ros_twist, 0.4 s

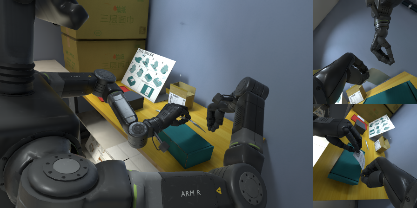R 626 -121 163, 0 0 -100, 34 94 0, 0, tips 15 41 124, 21 51 126, 4 49 125, -12 51 121, -28 53 109. L 581 -29 174, 91 -4 -42, -42 2 -91, 0, tips 15 -39 124, 20 -50 125, 5 -51 125, -12 -47 121, -27 -49 110. Base. Camera 23 -441 549, 62 66 -43, 76 -64 10

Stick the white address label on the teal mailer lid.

right_twist: {linear: {x: 0.000, y: 0.000, z: 0.000}, angular: {x: 0.00, y: 0.00, z: 0.00}}
right_gripper: {position: 0.000}
right_thumb: {thumb_x: 0.000, thumb_y: 0.000, thumb_z: 0.000}
right_index: {index_x: 0.000, index_y: 0.000, index_z: 0.000}
right_middle: {middle_x: 0.000, middle_y: 0.000, middle_z: 0.000}
right_ring: {ring_x: 0.000, ring_y: 0.000, ring_z: 0.000}
right_little: {little_x: 0.000, little_y: 0.000, little_z: 0.000}
left_twist: {linear: {x: -0.001, y: 0.003, z: -0.023}, angular: {x: 0.00, y: 0.00, z: 0.00}}
left_gripper: {position: 0.000}
left_thumb: {thumb_x: 0.000, thumb_y: 0.000, thumb_z: 0.000}
left_index: {index_x: 0.000, index_y: 0.000, index_z: 0.000}
left_middle: {middle_x: 0.000, middle_y: 0.000, middle_z: 0.000}
left_ring: {ring_x: 0.000, ring_y: 0.000, ring_z: 0.000}
left_little: {little_x: 0.000, little_y: 0.000, little_z: 0.000}
cmd_vel: {linear: {x: 0.000, y: 0.000}, angular: {z: 0.000}}
